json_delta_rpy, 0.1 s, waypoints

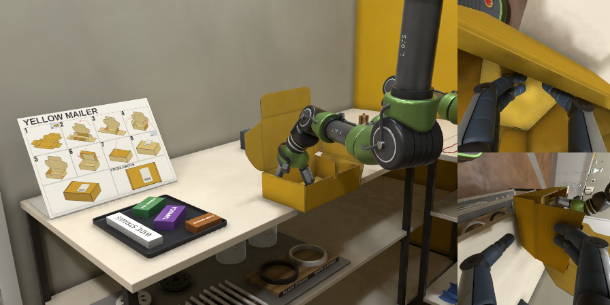R 441 -187 896, 16 84 -52, -4 53 85, 63, tips 0 -41 145, 12 40 147, -12 40 147. L 489 67 820, 6 -14 -99, 94 33 2, 24, tips 0 22 146, 12 -19 145, -12 -20 147. Base. Camera -307 1022 1306, 72 -64 -28, -67 -74 -5

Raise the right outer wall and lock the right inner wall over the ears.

{"right": {"position": {"x": 21.3, "y": 44.2, "z": 3.7}, "rotation": {"roll": -7.1, "pitch": 5.4, "yaw": 0.7}, "grip": 0.51, "thumb": {"thumb_x": 0.0, "thumb_y": 0.9, "thumb_z": 0.0}, "index": {"index_x": 0.0, "index_y": 1.7, "index_z": -0.5}, "middle": {"middle_x": 0.0, "middle_y": -0.5, "middle_z": 0.0}}, "left": {"position": {"x": -6.6, "y": 0.1, "z": -17.1}, "rotation": {"roll": -0.6, "pitch": 0.8, "yaw": 0.5}, "grip": 0.32, "thumb": {"thumb_x": 0.0, "thumb_y": 0.1, "thumb_z": 0.9}, "index": {"index_x": 0.0, "index_y": -30.0, "index_z": 6.0}, "middle": {"middle_x": 0.0, "middle_y": 0.4, "middle_z": -0.1}}, "base": {"forward": 0.5, "left": -0.3, "turn_left": 0.0}}
